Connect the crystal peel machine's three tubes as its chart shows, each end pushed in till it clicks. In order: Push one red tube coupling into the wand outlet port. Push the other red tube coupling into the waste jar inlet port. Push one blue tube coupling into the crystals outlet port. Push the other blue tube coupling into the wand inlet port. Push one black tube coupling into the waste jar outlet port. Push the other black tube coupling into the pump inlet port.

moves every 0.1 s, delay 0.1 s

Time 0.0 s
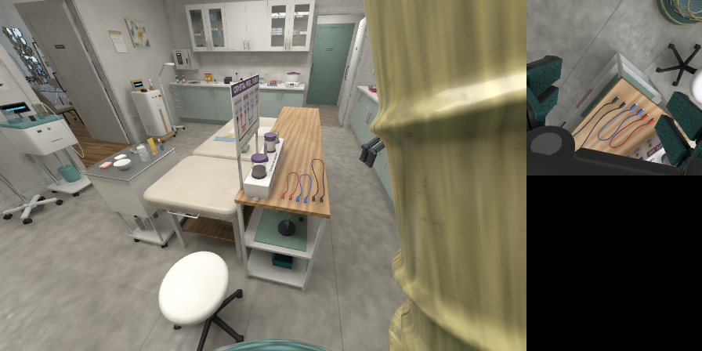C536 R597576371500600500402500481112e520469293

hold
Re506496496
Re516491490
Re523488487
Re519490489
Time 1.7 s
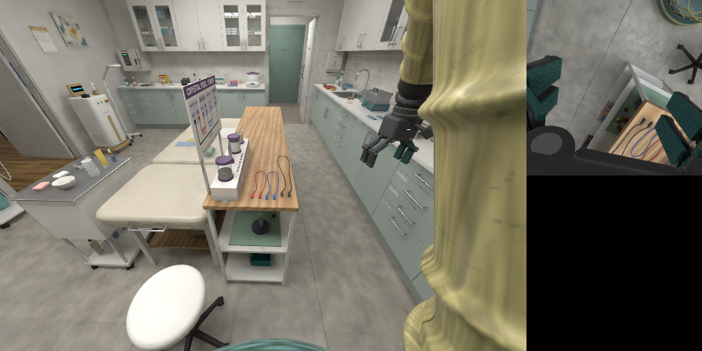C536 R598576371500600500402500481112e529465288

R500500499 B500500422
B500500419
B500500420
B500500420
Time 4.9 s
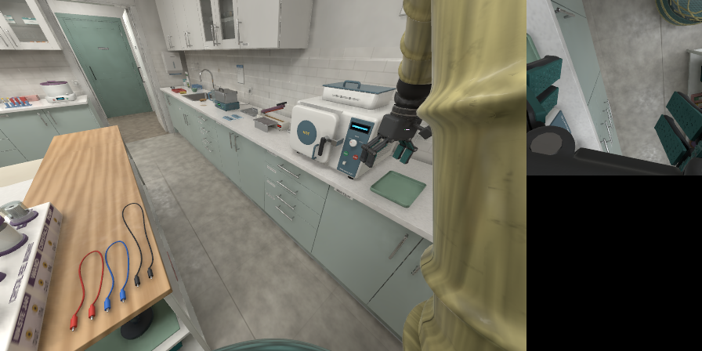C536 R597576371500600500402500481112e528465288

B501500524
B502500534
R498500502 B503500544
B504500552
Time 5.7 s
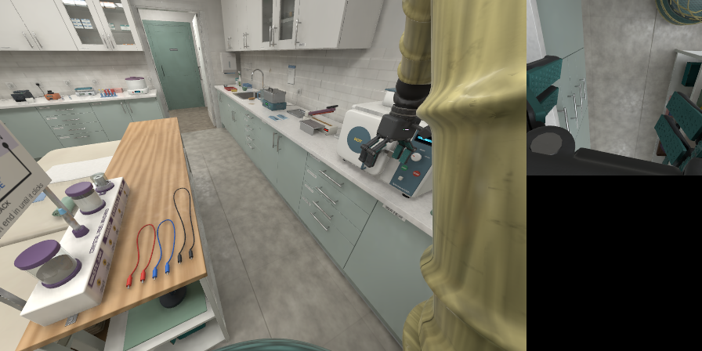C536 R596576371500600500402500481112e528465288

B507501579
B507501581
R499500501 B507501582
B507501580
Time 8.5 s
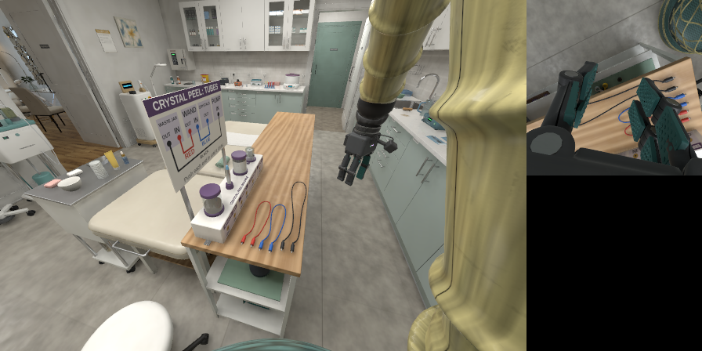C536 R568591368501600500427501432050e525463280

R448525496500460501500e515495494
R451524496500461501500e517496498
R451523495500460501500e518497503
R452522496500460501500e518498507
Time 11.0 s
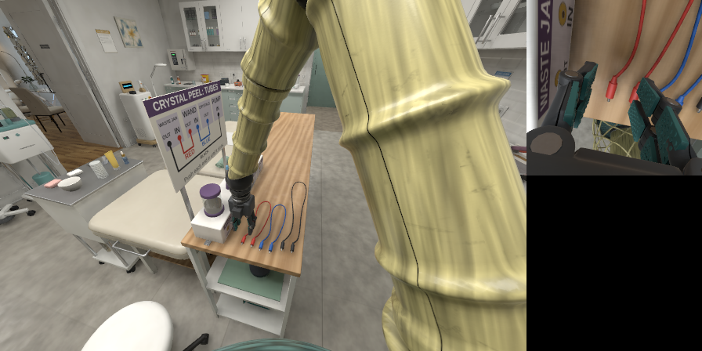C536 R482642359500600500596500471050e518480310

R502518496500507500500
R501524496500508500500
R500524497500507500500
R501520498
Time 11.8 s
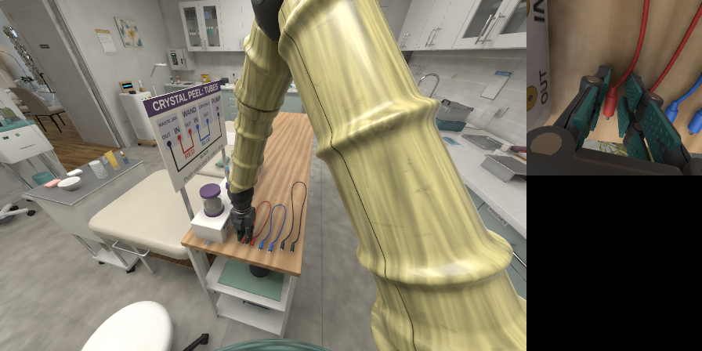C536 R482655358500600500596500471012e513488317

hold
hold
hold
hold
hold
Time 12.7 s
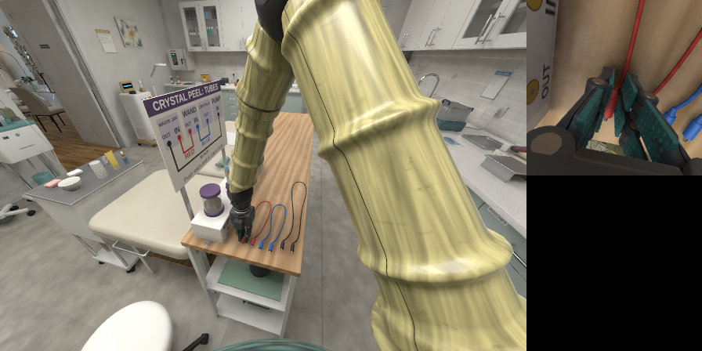C536 R482655358500600500597500475012e513488318

R500481501500501500500
R502471505500511500500
R504467510500522500500e504482478
R505471517500528500500e499487481
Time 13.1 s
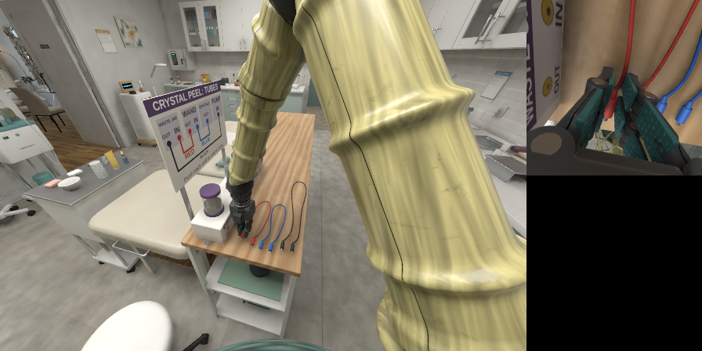C536 R483644360500600500591500460012e516481311

R506480523500531500500e494494488
R507488526500532500500e489500494
R508494527500532500500e485504498
R508497526501532500500e490506504
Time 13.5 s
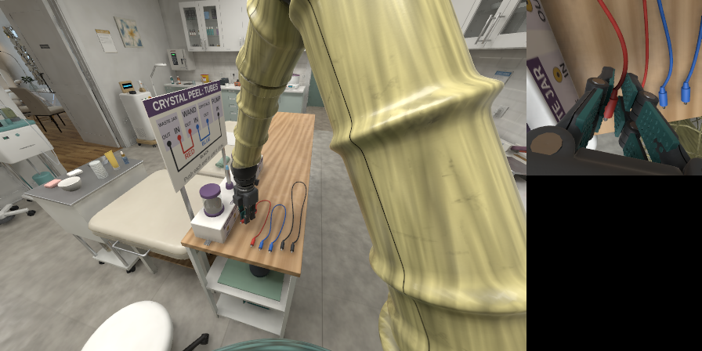C536 R486638371500600500563500422012e512481308

R507499526501532500500e495508508
R508500526500532500500e498509510
R509501527500533500500e497510511
R508503529501533500500e498511515
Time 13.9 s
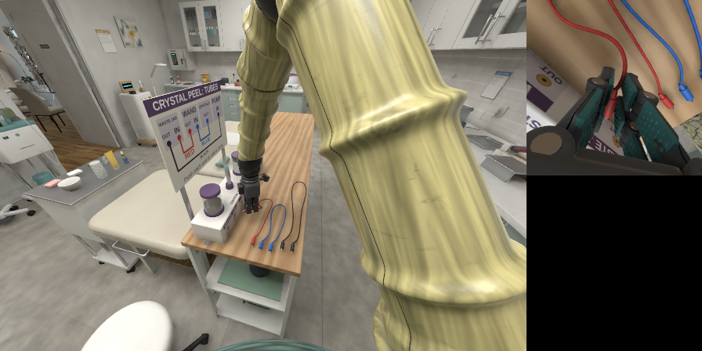C536 R489637382499600500519500402012e511484312

R507507530501531499500e497514517
R505513527500527499500e496517519
R502518521500521500500e499517519
R500517512501512500500e500513515
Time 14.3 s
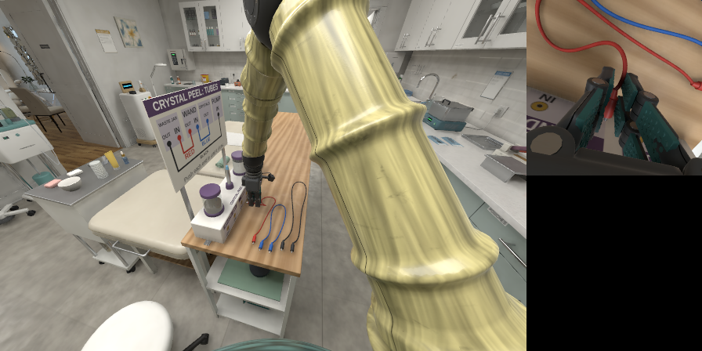C536 R491643393500600499479499402012e510492320

R499513505
hold
R499502500
hold
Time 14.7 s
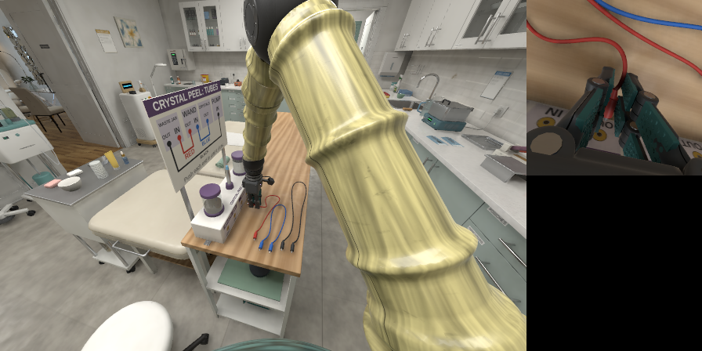C536 R490646395500600500476500403012e510494323

hold
hold
hold
R497499500
R493500502
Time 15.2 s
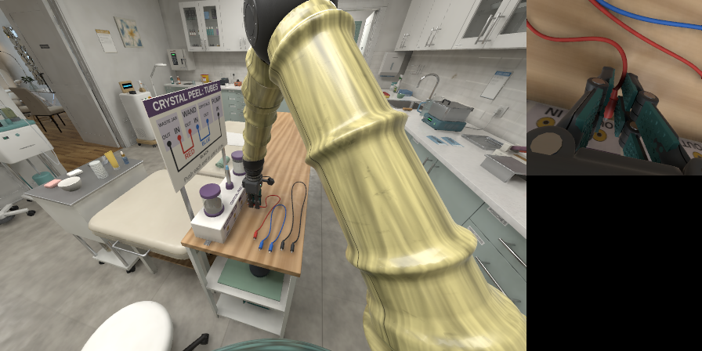C536 R490646395500600500476500403012e510494323

R490500503
R490500503
R492500502
R493500501e503502503
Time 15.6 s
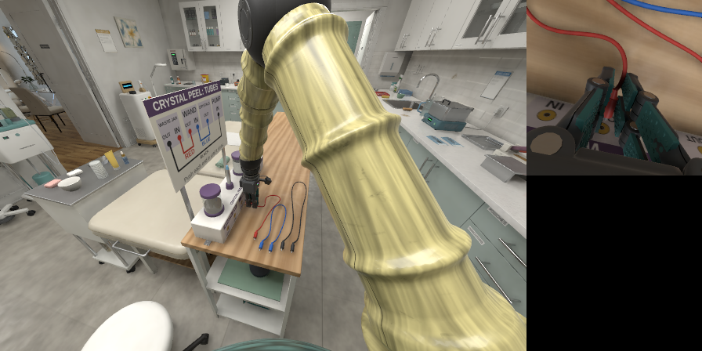C536 R487646396500600500476500403012e507495323

R494499501e506501504
R494499502e505501504
R494499502
R494500501
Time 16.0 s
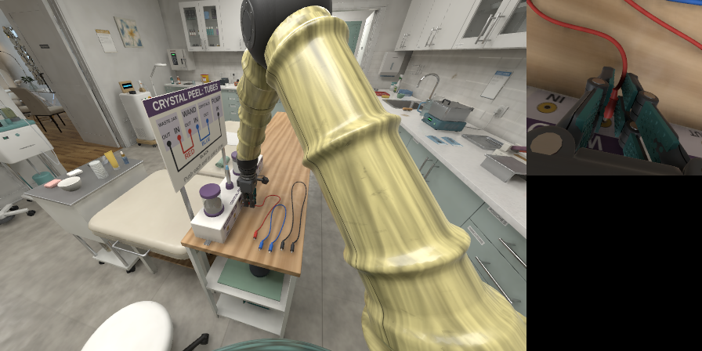C536 R484646397501600500476500403012e508496324

R493499501500500501500
R493499501
R492499501
R491499501
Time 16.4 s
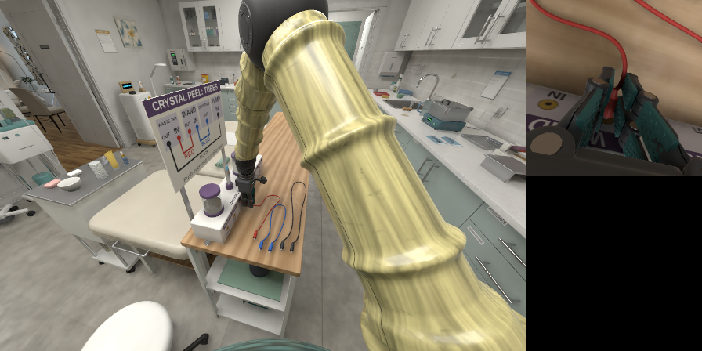C536 R482646397501600500476500403012e507496324

R491499501
hold
hold
R497499500
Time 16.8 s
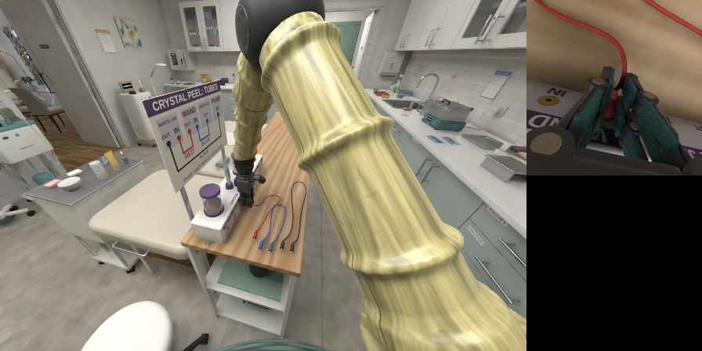C536 R481646397501600500475500403012e507497324

R499499499
R500499499
R501499499
hold
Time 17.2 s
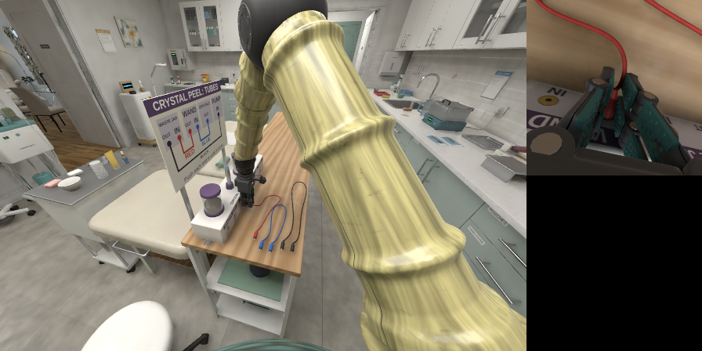C536 R482647397500600500475500403012e508496324

hold
R500499499500500500522
hold
hold
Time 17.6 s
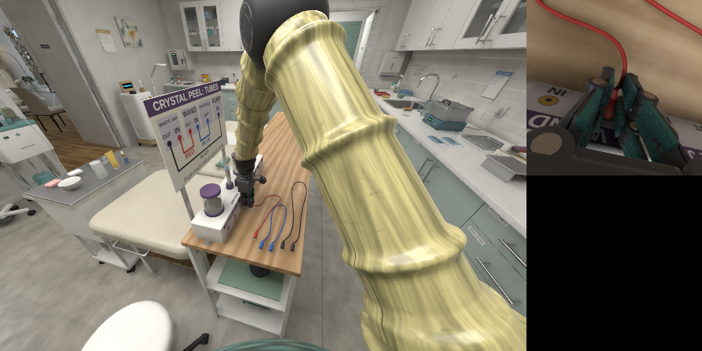C536 R482647397500600500475500403019e508496324

hold
hold
hold
R503491497500500500515
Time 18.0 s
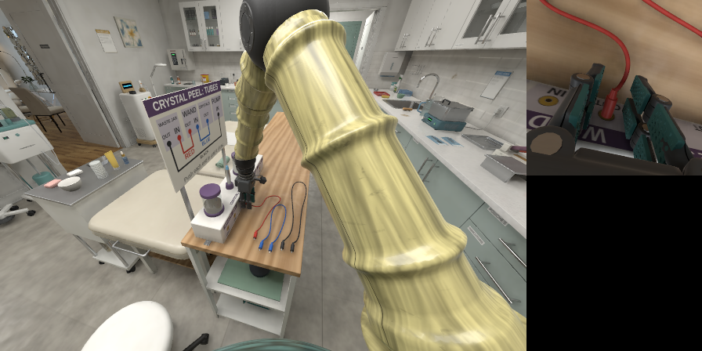C536 R482646397500600500476500403034e508496324

R506482494500499500500
R509476488500491500500
R511478482499482500500
R510484479499475500500
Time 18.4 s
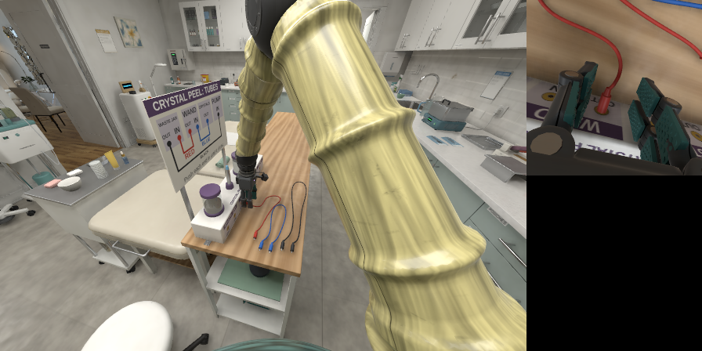C536 R485639394500600500485500401049e515489320

R508491478500470500500
R506496478500467500500
R505499479499467500500e523492499
R505501480499467500500e521495501
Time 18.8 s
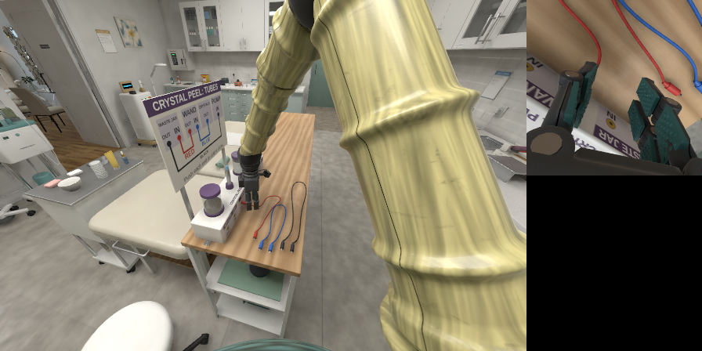C536 R489635384500600500529501404049e526483318

R504502481499467500500e523496503
R504502481500468500500e524497503
R504503480500468500500
R504504479500467500500
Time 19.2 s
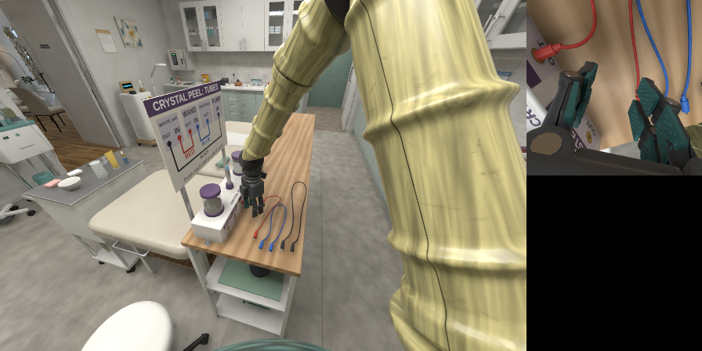C536 R491636376500600500571500430049e536482319

R504505480500468500500
R504510479499469500500
R505514480499473499500
R503515487500482500500
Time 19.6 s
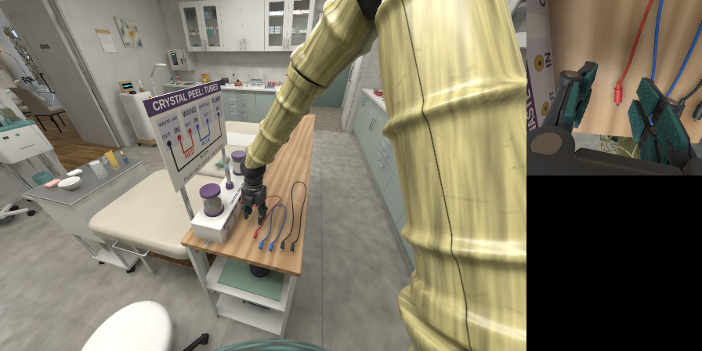C536 R492639367500600500595500470049e543483322

R501512493500492500500
R500507497
hold
R500500500
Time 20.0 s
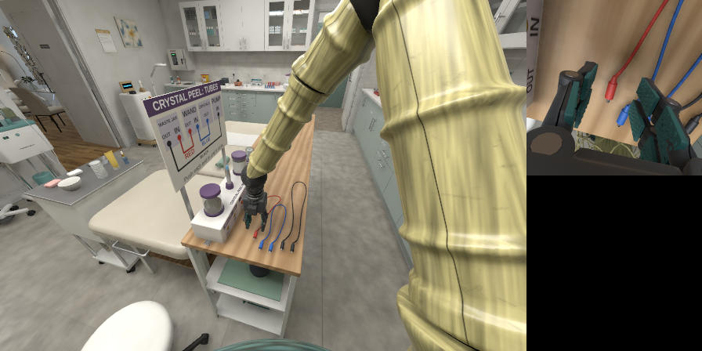C536 R493644364500600500598500481049e542484324

hold
R500501500500500500495
R500507499500499500500
R500514499500498500500
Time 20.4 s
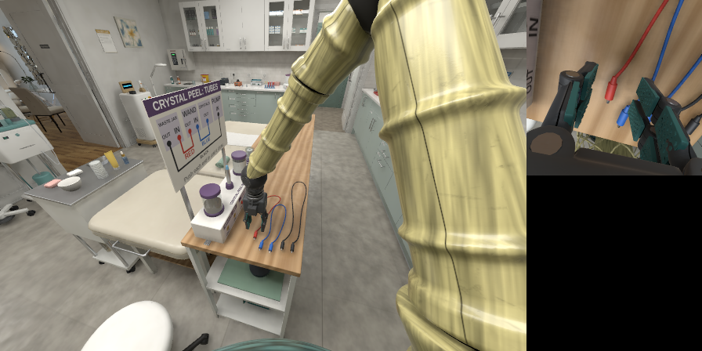C536 R493645364500600500598500482044e542485324

R500519499500497500500
R499520499500497500500
R499516499
R500511499
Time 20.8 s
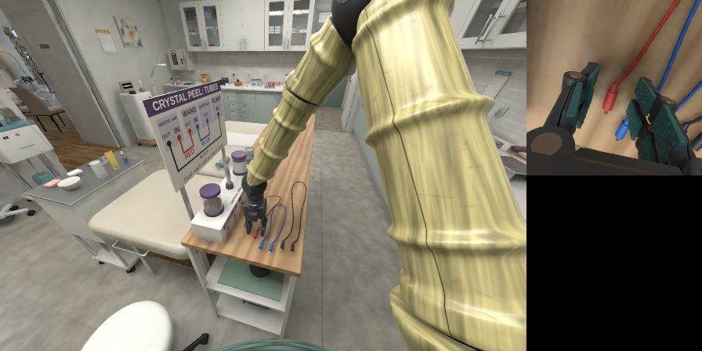C536 R493653364500600500599500485044e538489329

R500506500
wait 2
R500500499500500500460
R500500499500500500460
R500499500500500500460
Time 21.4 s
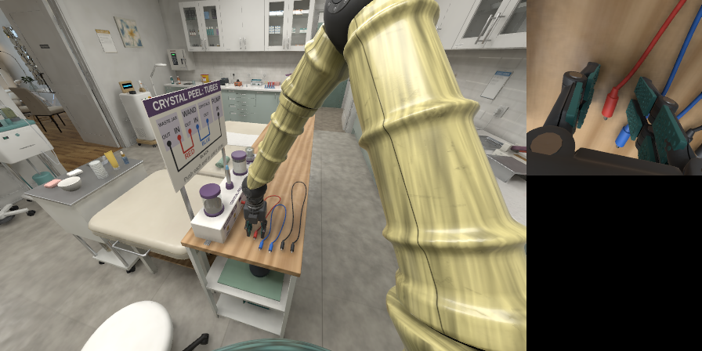C536 R493654364500600500599500485044e537490329

hold
hold
R500500500500500500460
hold
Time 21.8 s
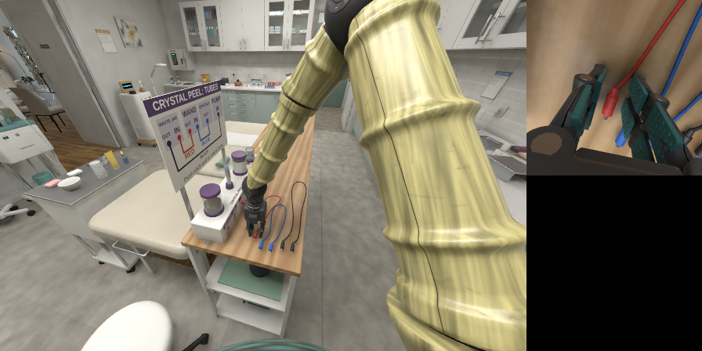C536 R493654364500600500599500485013e537490329

hold
hold
hold
hold
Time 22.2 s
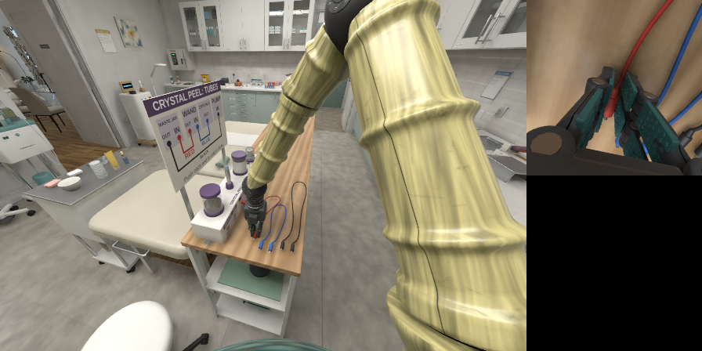C536 R493654364500600500599500485012e537490329

hold
hold
hold
hold
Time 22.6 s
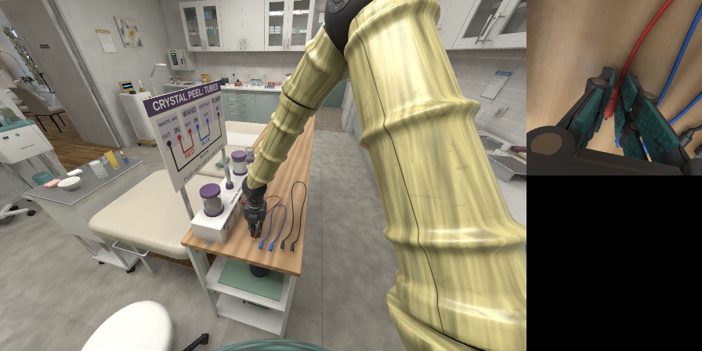C536 R493654364500600500599500485012e537490329

R499491500
R499483500500502500500e505489490
R499480501500512500500
R498482502500523500500
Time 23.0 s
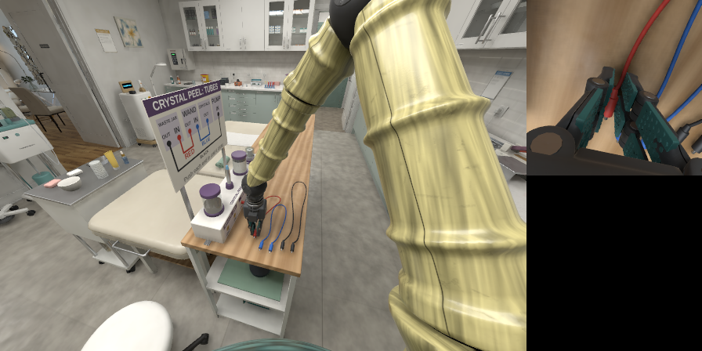C536 R493650364500600500598500482012e538487326

R496486504500529500500
R496489504500531500500
R496491505500532500500
R495491506500532500500
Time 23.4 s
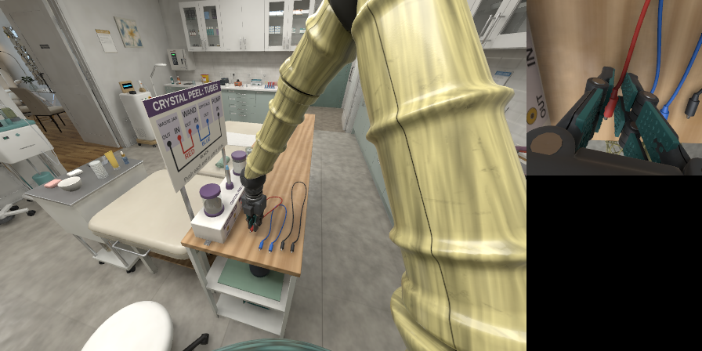C536 R492644366500600500582500443012e533483320

R495494506500532500500
R495496507500532500500e475498488
R494497507500532500500e473500489
R493498508501532500500e474501491
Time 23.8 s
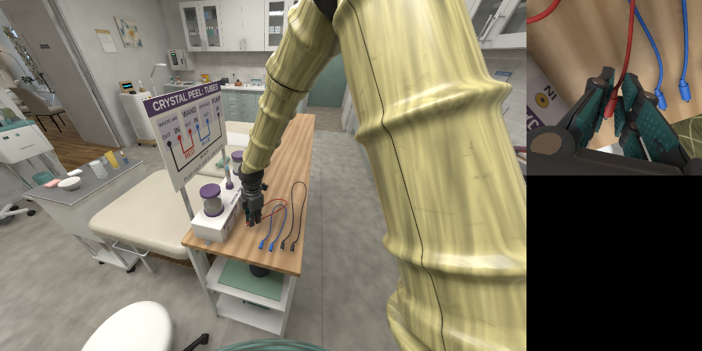C536 R489642368500600499546500411012e523482315

R493500508501532500500
R493502508500532500500
R492504509500532500500
R491506509500530500500
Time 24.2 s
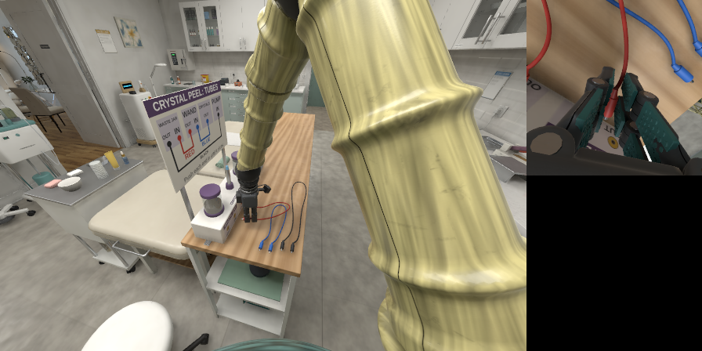C536 R486642372500600500499500400012e513484313

R493509507500519500500e488509505
R495509505500507500500e499508509
R498507502e502505507
R499502500501501500500e501502502
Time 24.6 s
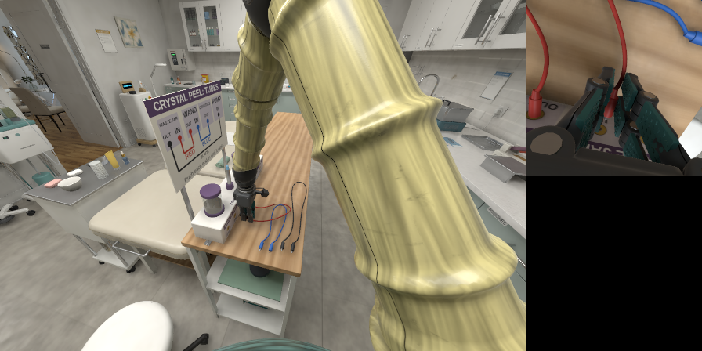C536 R484646375500600500476500403012e509487315

Re501500500
R500499499500500500500
hold
hold
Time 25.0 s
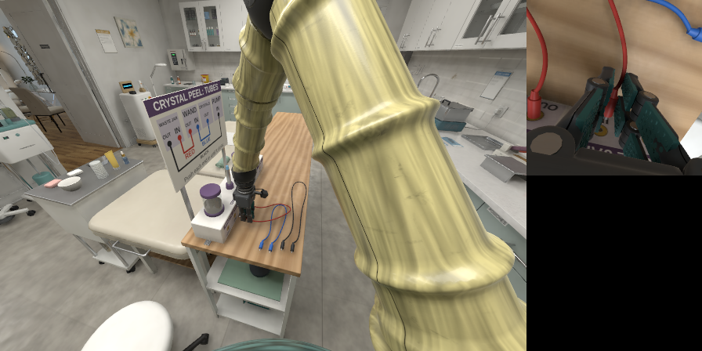C536 R484646375500600500475500403012e510487315

R497500501
R494499502
R493499502
R493500502
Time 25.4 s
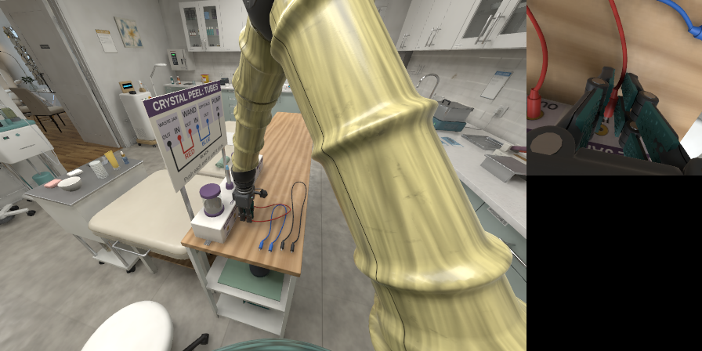C536 R482646375500600500475500403012e509488315

R493500502
R493500502
R494500502
R494500501
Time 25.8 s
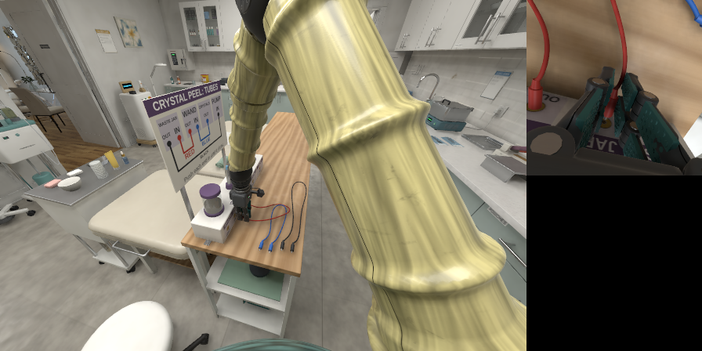C536 R479646376500600500475500403012e507488315

R494499501e504501504
R493499501e507501506
R493499501
R492499501
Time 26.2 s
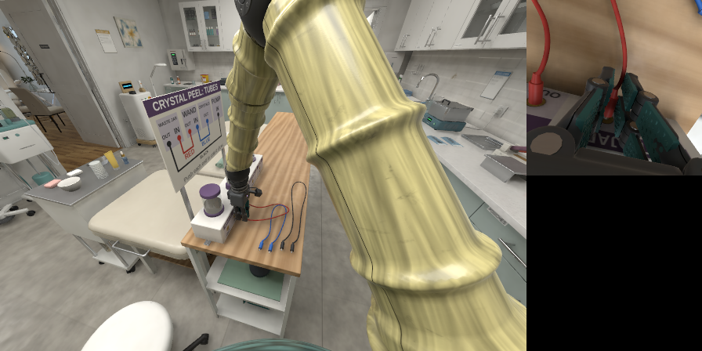C536 R477646376501600500475500403012e508489316

R490499502500499501500
R490499502
R491500501
hold
